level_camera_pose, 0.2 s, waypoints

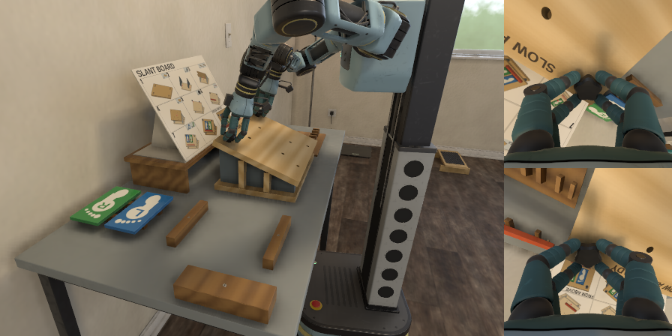R 27 318 1205, -33 94 11, 9 15 -98, 19, tips 20 -17 130, 19 18 130, -19 17 131, -19 -17 130. L -65 320 929, -33 94 11, 28 21 -94, 18, tips 19 17 130, 19 -18 130, -19 -17 130, -19 17 130. Base. Camera 499, 0 42 91, 100 0 0
R507579551467594511509515402019t500500500i500500500m500500500r500500500 L484580482467594511528521406018t500500500i500500500m500500500r500500500 B500500500

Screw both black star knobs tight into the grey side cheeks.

R507579551467594511550527417035t499492501i500508501m500507500r500492501 L484580482467594511565531431035t499508501i500491501m500491501r500510501
